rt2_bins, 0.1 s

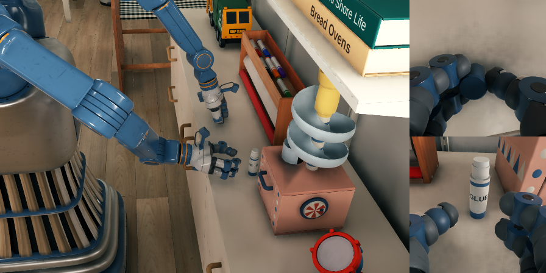R 600 -210 55, 98 -7 -17, -7 -100 0, 35, tips 0 -30 116, 15 28 117, -15 28 117. L 616 48 29, 32 -6 -95, -20 -98 0, 11, tips 0 17 115, 16 -16 116, -16 -17 117. Camera 372 -1106 805, 14 80 -59, 99 -15 3

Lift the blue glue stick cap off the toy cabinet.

0 128 128 128 128 128 128 175 128 128 128 128 128 128 128 128 128 128 128 132 128 128 128 255 128 128 128 128 128 128 128 128 128
